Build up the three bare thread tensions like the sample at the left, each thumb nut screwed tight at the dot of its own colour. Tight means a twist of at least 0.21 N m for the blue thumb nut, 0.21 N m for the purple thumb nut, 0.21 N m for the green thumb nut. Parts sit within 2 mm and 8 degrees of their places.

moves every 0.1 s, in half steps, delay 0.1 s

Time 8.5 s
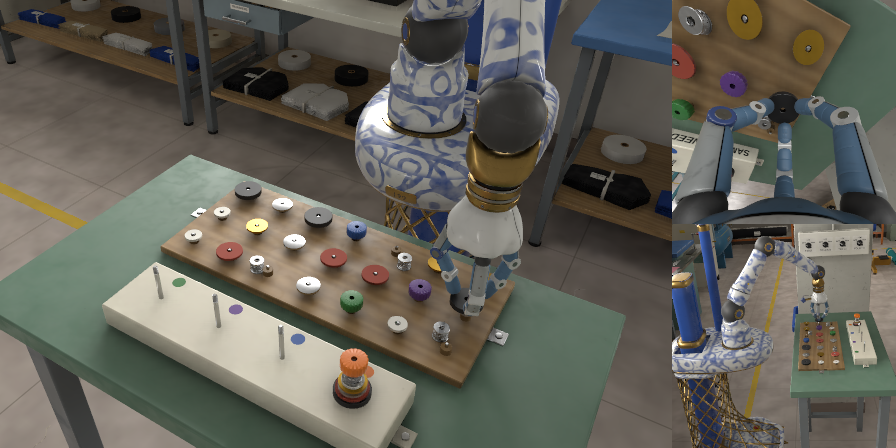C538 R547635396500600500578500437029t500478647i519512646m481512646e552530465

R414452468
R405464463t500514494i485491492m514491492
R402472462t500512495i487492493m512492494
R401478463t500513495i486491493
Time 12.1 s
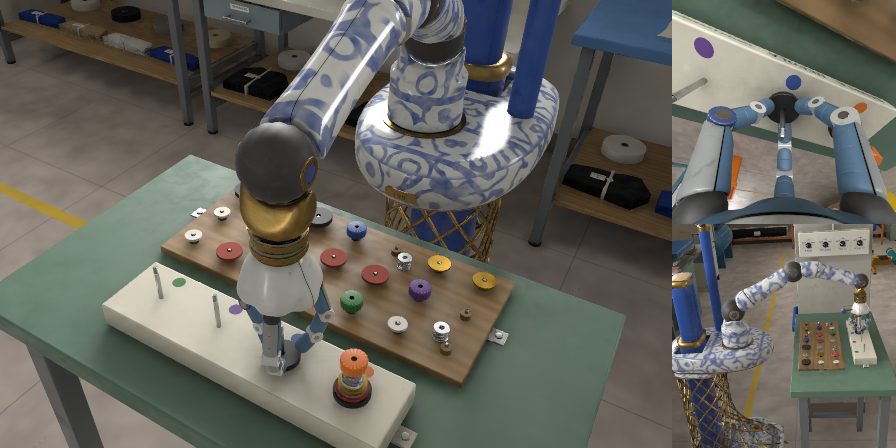C538 R490637373500600500578500437029t500478647i519512646m481512646e524557444

Rt500492500i506503500m493503500
Rt500491500i508504500m492504501
hold
Rt500498500i503501500
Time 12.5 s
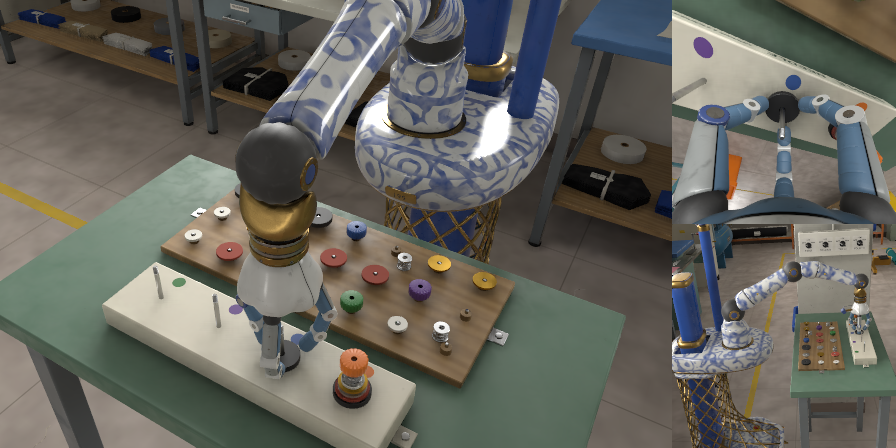C538 R490637373500600500578500437042t500470647i525514646m475514646e524557444

hold
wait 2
R500486500t500499500i501501500m499501500
R501468502
R502442504m499500500
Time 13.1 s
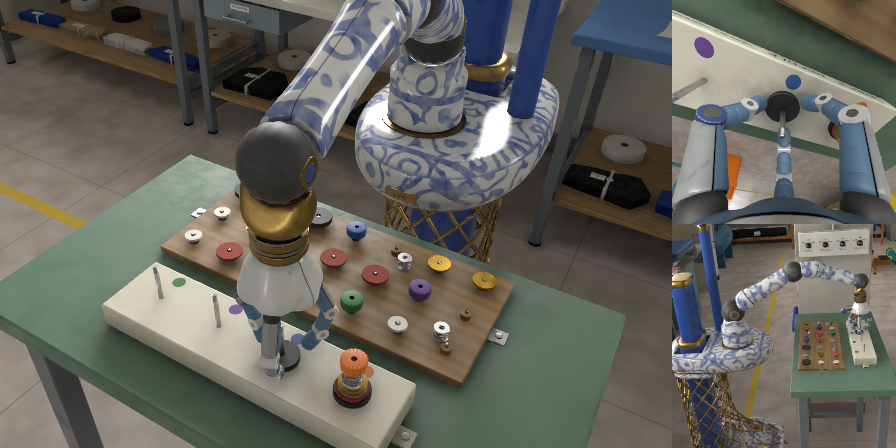C538 R490636372500600500578500437046t500469647i527515646m473516647e524557445

R505424506t500499500
R520434528
R537456551503504501500
R552484573503506501500
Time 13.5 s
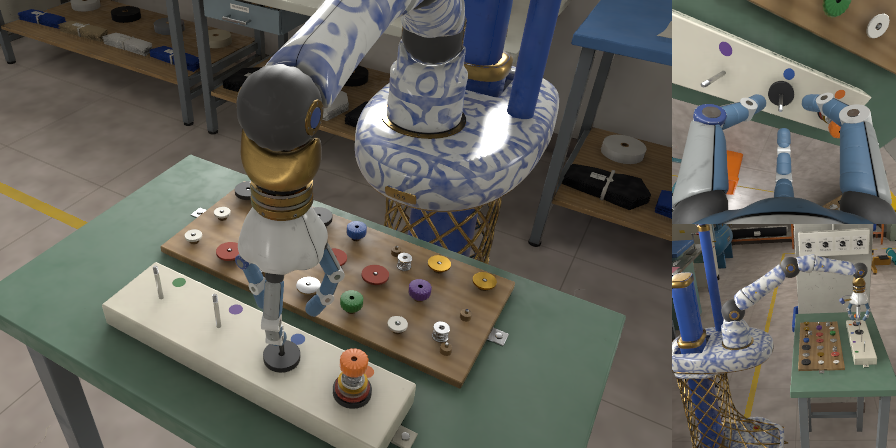C538 R492623375500600499578499437048t500468647i528516646m472516647e525549449

R560504580500508500500
R562516584500508500500
R562520584502508499500
R561526582502508499500
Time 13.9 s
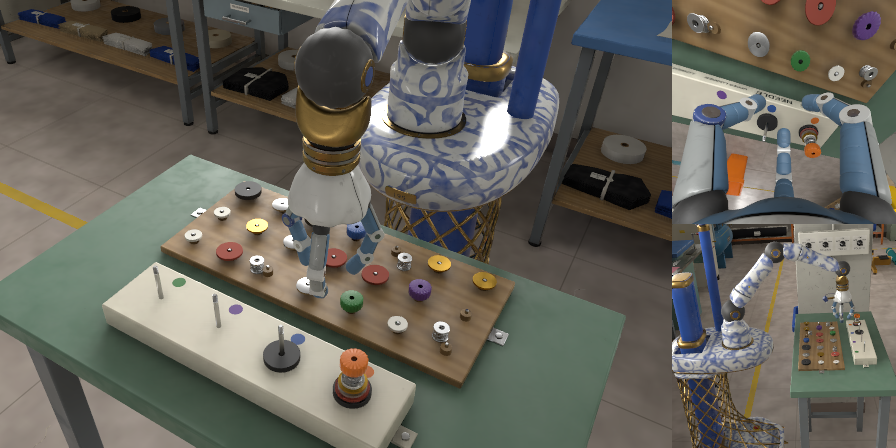C538 R504622392499600499574500433048t500468647i528516646m472516647e535532462

R558530581502508499500e532464549
R550536569502508499500
R540540552502506499500
R523536531502506499500
